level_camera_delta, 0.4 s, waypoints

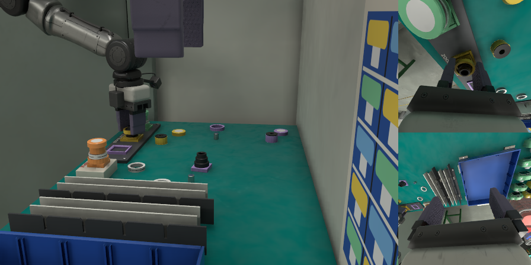R -24 22 375, 0 100 0, -16 0 -99, 94. L -167 264 933, 0 100 0, 73 0 -68, 38. Base. Camera 302, 0 29 96, 100 1 0

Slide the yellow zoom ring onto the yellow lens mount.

L500509500500500500512 B500500500
